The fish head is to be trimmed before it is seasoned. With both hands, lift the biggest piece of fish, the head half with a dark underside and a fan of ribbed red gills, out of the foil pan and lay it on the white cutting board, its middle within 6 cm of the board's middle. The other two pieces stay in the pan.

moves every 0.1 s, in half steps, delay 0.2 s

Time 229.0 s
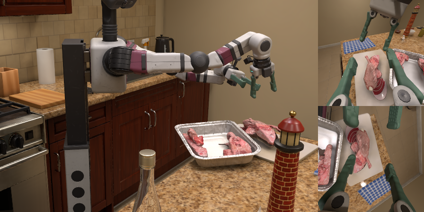C517 R607596618523595521591471531075e537568607 L598590640545522414416477450077e514586699

R463522541471452468500 L428446602510514485500
R456520536474452469500 L423448593512512484500
R447518532475450468500 L420450587515510485500
R439518529477448467500 L416450588517508486500
R429520525480448468500 L411452586517506486500
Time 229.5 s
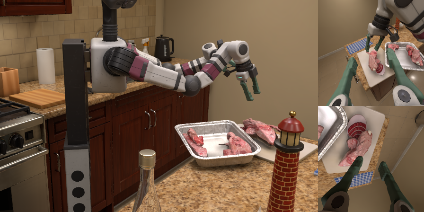C517 R598602630544589511555464575042e527595615 L580576667539525411409495458077e507594721

R423522518483448469500 L409454580518504488500
R417528503482446471500 L415458570517504490500
R417540486480446477500 L432468551514504492500
R424554471477448488500 L462484523509502495500
R440566467478454501500
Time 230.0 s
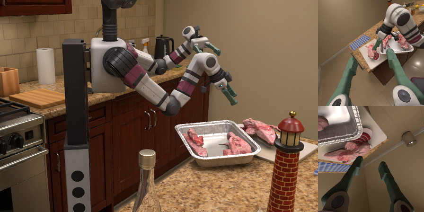C517 R575610633562575524495473596042e504617621 L555564689540536416408513462077e497590743

R469572481481472515500
R491564496487488521500
R499536503 L502500503
hold
hold
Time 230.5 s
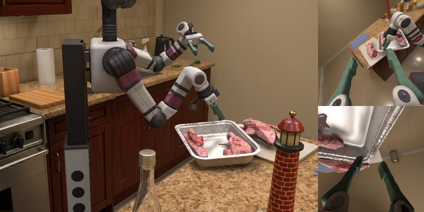C517 R566626628549583526474485595042e497624617 L554563689540537416408514463077e496589744

hold
hold
hold
R503500501 L503500501
hold
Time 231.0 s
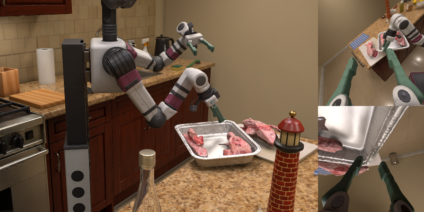C517 R566626628549583526474485596042e497624617 L554563690540537416408514463077e496589744

hold
R500498500
hold
hold
R505516502497500506500
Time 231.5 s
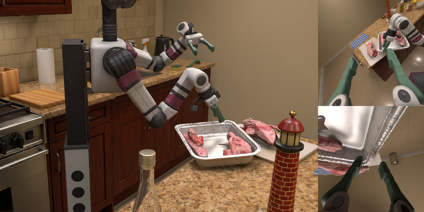C517 R566626628549583526474485596042e497624617 L554563690540537416408514463077e496589744

R510534506492500514500
R515540506492502511500
R516536507
R510524506497502499500
hold
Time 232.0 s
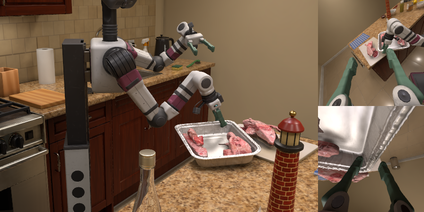C517 R570634630543587522476488596042e498623617 L554563690540537416408514463077e496589744

hold
R499498498500500500460
R501500497500500500460
R502500499500500500460
hold
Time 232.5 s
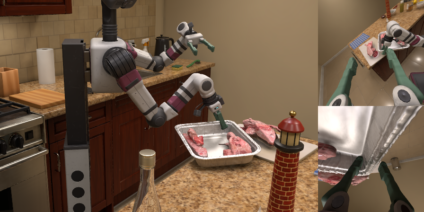C517 R570635630544587521477489597040e497623618 L554563690540537416408514463077e496589744

R498500501500500500463
hold
hold
hold
hold
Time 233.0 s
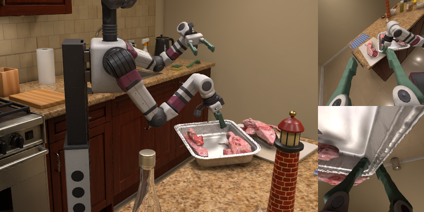C517 R570635630544587520476489597019e497623618 L554563690540537416408514463077e496589744

R493500492
R487500480499500498500
R477502462496500497500
R471502452496500497500
R464506440491498496500
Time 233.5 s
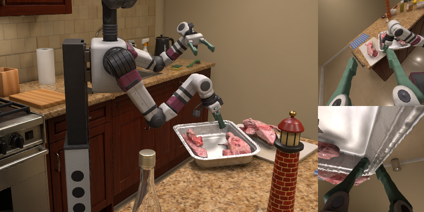C517 R568635626545587518475493597018e495625617 L554563691540537416408514462077e496589744

R459510429485496494500 L500498496
R453516423479496496500
R451522424474494498500
R450522427470492503500 L501500497
R455516427466494505500 L502500499
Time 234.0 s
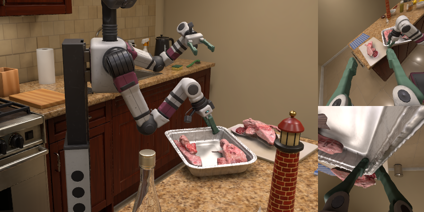C517 R556637608549587505470512595014e485630611 L554563690540537416408514463077e497589744

R453506428466496505500
R450500427466498505500
R449498425467498507500 L497500499
R451498424466498509500
R452500426467496511500
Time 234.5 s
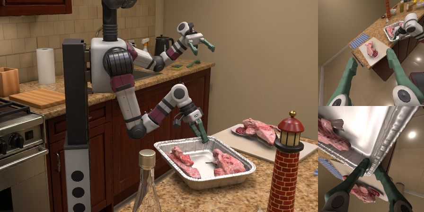C517 R544639587547586478464541584009e475634607 L554563690540537416408514463077e496589744

R452500426469496510500
R452500426471496509500
R452498426473496508500
R450498427473496508500
R450500427473494508500
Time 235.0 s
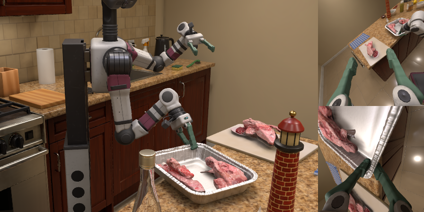C517 R531639567543578455457561566004e463636597 L554563690540537416408514463077e496589744

R452500426474492507500
R454498425474492507500
R454496429474490507500
R457496435473486508500
R461496442474482510500
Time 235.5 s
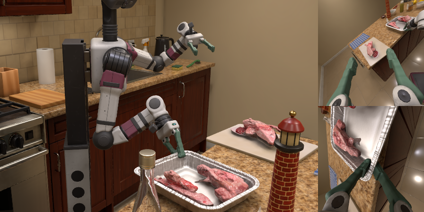C517 R517639545543568441446572543003e443631577 L554563690540537416408514463077e496589744

R466496450478480510500
R474498462484482509500
R482502471490490506500
R488502482495496503500
hold
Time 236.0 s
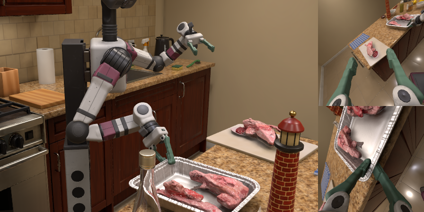C517 R510638534548562438437574526003e426617560 L554563690540537416408514463077e496589744

hold
hold
R499502503498492501500
R499502507498486501500
R501502511498482501500
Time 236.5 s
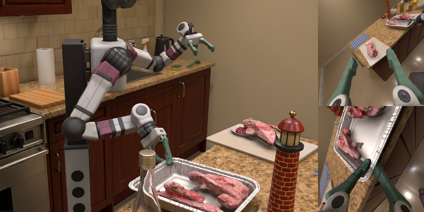C517 R510638533548562438436573524003e424614558 L554563690540537416408514463077e496589744

R502502512500482500500
R503502510500486500500
hold
hold
hold
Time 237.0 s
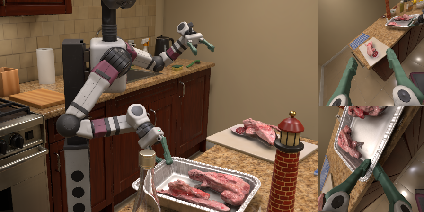C517 R509638535554562443434573518003e421612557 L554563690540537416408514463077e496589744

R500500500500500500500
hold
hold
R503500501
hold
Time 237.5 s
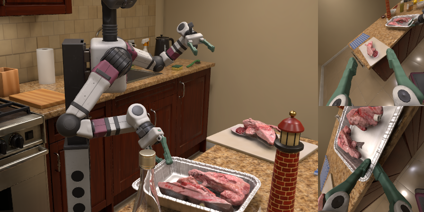C517 R509638535553562443434573518003e421611557 L554563690540537416408514463077e496589744

R500500500500500500500
hold
hold
hold
R500500500500498500528
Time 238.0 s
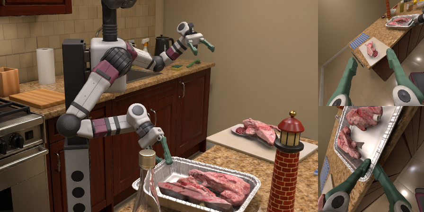C517 R509638535553563443434573519003e421611557 L554563690540537416408514463077e496589744

hold
hold
hold
hold
hold
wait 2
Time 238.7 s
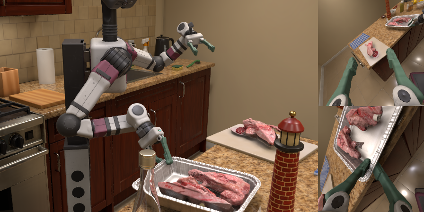C517 R509638535553563443434573519013e421611557 L554563690540537416408514463077e496589744

hold
hold
R497492504495498496500
R491468512484494488500
R485448522482492476500
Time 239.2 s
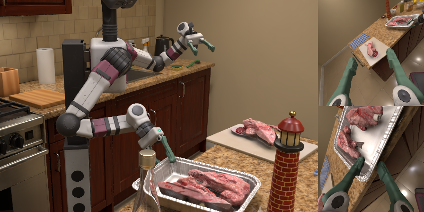C517 R509638535554562443434573518034e420611558 L554563690540537416408514463077e496589744

R485440527491492459500
R494448531508496448500
R510482535530510447500
R532510537546520447500
R556514540552522449500
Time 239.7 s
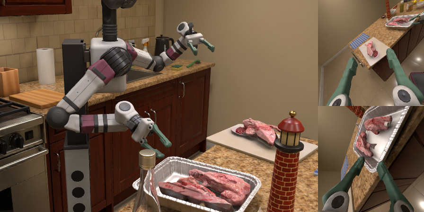C517 R506626542572539443462591515034e408610574 L554563690540537416408514463077e496589744

R571510538554524449480
R580508538556526453500
R585508538558526456500
R589510540558528461500
R594510546560528464500
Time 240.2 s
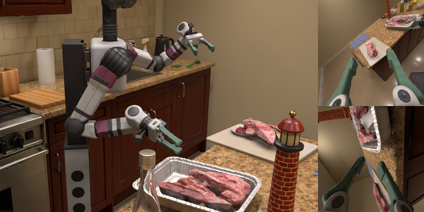C517 R524629553575534444513576563033e428629593 L554563690540537416408514463077e496589744

R599510555563528470500
R603508562567530472500
R603502571566530475500
R603498578567530477500
R602494585568532478500
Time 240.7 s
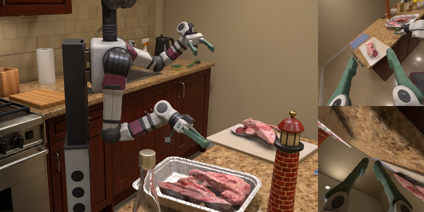C517 R550631568571545446551520584014e463635605 L554563690540537416408514462077e496589744

R600492593567532481500
R596488600566532484500
R592484604566532486500
R586480610567534488500
R580478616565534489500
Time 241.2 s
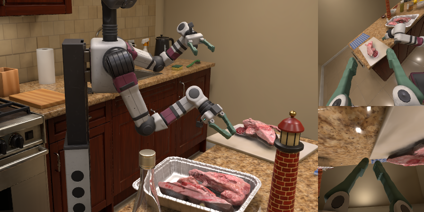C517 R577629594565565459573463557014e495626614 L554563690540537416408514463077e496589744

R575478619564534492500
R571478621565536494500
R565478622567536493500
R561480622568538494500
R553480621567538497500
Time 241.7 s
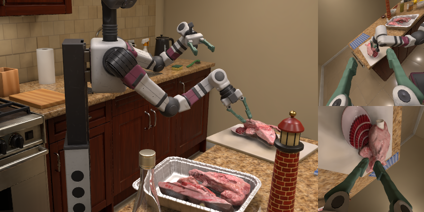C517 R598624626559579481580440498014e515606624 L554563690540537416408514462077e496589744

R545478619568538499500
R537478612569538501500
R527480590558532502500
R515488549535518501500
R506496515
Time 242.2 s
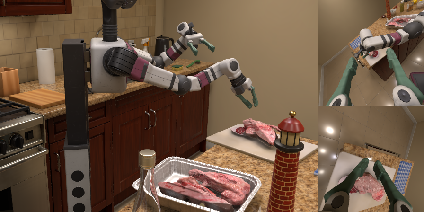C517 R610618658556582509568461437014e524585632 L554563690540537416408514463077e496589744

hold
hold
hold
hold
R500506500e500508500 L500506500e500506500
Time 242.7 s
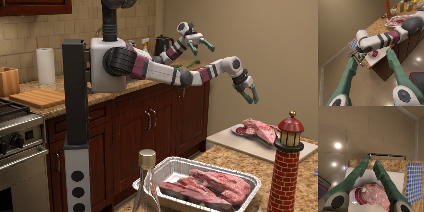C517 R611617662556581515564468431014e524584632 L554563690540537416408514463077e496589744

R499520498e500522500 L500520500e500520500
R499538498e500536500 L500536500e500536500
R500548500e500544500 L500546500e497546499
R501554502e498546501 L500552500e497550499
R500546500e500544500 L500546500e499546498
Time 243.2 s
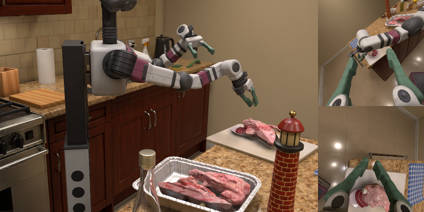C517 R611623661556581515565468431014e524591632 L554569690540537416408514463077e496596744

R500538500e500540500 L500540500e502540499
R500528500e502536499 L499530498e504534500
R500514500e502524499 L499516498e504520500
hold
L498498501
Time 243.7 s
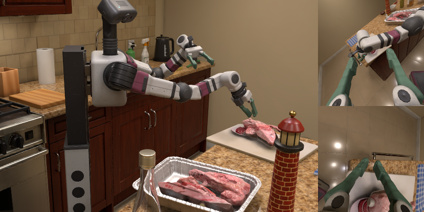C517 R611634662556581515565468431014e524601632 L554580690540537416408514463077e497606744

hold
R497502499
R499504498
R504520495
R508540493501500497500
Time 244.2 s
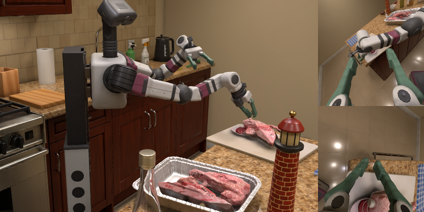C517 R611634662556581515565468431014e524602632 L554580690540537416408514463077e497606744

R506546494
R503542496
R504526482
R509510463
R512500443499502503500
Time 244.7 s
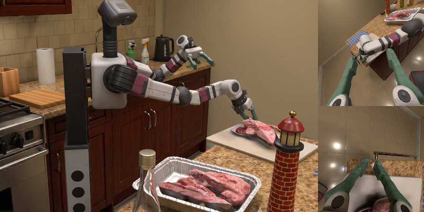C517 R612644660557581515564468431014e524605631 L554580690540537416408514463077e496606744

R513500429
R513500420499502503500
R511502412
R506502408499502503500
R500502404
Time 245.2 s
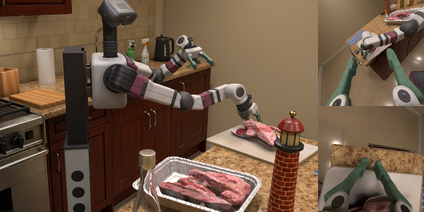C517 R616644644556581515564469430015e526609620 L554580691540537416408514462077e496606744

R492500406497500504500
R485500410
R479500420
R475500434499500503500
R480502461
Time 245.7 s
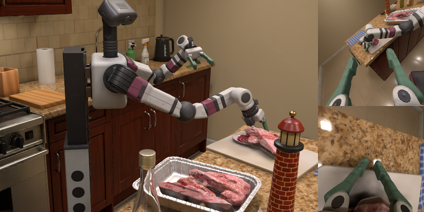C517 R615644621555582514564469430014e526617605 L554580690540537416408514463077e497606744

hold
L500500500
R499502498
R497502499 L499500498
R484502488
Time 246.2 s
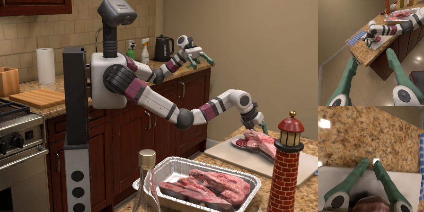C517 R612644614554583514564470430014e525619602 L554580690540537416408514463077e497606744

R468502475499500503500
R451502461
R443502459
R440502462500500504500 L498498497
R444504469
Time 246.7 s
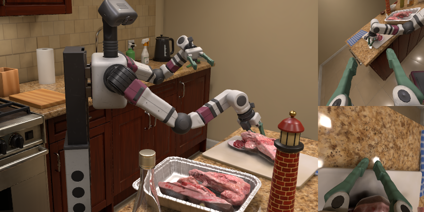C517 R605644609554583514565470430014e520626595 L554580690540537416408514463077e496606744

R452504476498500505500
R459504484
R478488494
R497464504
R513434511
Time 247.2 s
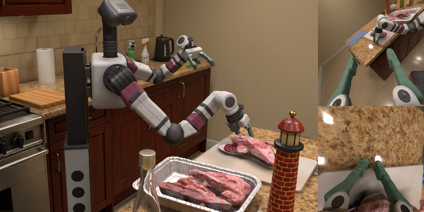C517 R593644603552584514566471431014e514632590 L554580690540537416408514463077e497606744

R519418517498500501540 L500500500
R512410518502500499540
R500406521508498493540
R485412518510496490540
R472426515514494488540
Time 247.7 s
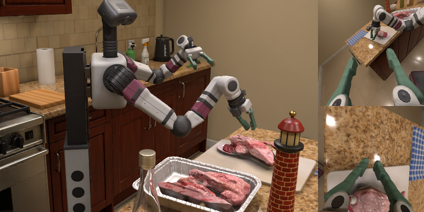C517 R595624606552584514566471430016e524620591 L554580690540537416408514463077e497606744

R478454510509494491533
hold
R501500502
R503502501503500501500
R500500500
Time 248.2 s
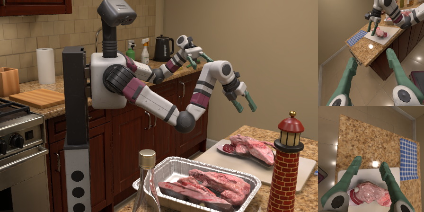C517 R591610609558579522566471431058e525617588 L554580690540537416408514463077e497606744

hold
hold
hold
hold
hold
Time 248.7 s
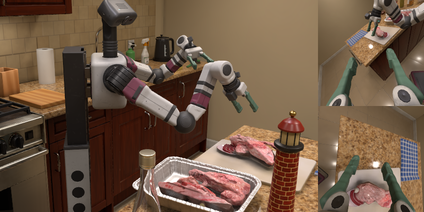C517 R591610609557579523566472431060e525617587 L554580690540537416408514463077e497606744

hold
hold
hold
hold
hold
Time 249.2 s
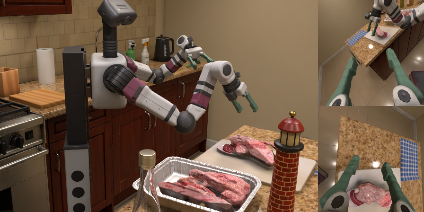C517 R591611609557579523566472431060e525617587 L554580690540537416408514463077e497606744

R500500500
hold
hold
hold
hold
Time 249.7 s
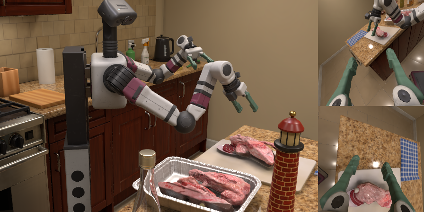C517 R591611609557579523566472431060e525617587 L554580690540537416408514463077e497606744

done
